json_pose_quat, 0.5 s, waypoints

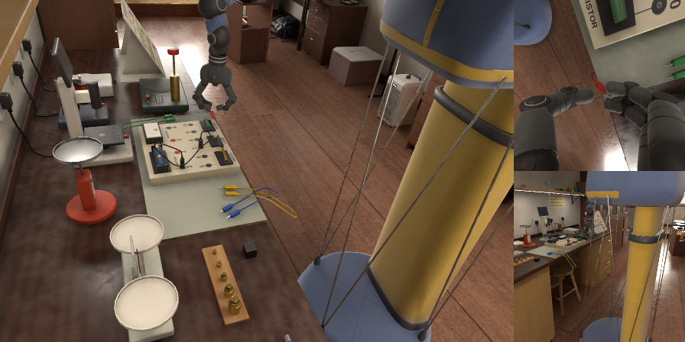R 545 -482 804, 4 -4 -100, 97 -25 5, 16, tips 0 -20 158, 15 18 160, -15 18 160. Base. Camera 734 730 1431, -24 -77 -59, -97 24 9
{"arm": {"position": [0.545, -0.482, 0.804], "rotation": [0.030, 0.792, 0.610, 0.003], "gripper": 0.016, "thumb": [0.000, -0.020, 0.158], "index": [0.015, 0.018, 0.160], "middle": [-0.015, 0.018, 0.160]}, "base": [0.000, 0.000, 0.000]}

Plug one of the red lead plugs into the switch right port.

{"arm": {"position": [0.549, -0.490, 0.783], "rotation": [0.294, 0.622, 0.721, -0.080]}, "base": [0.000, 0.000, -0.002]}
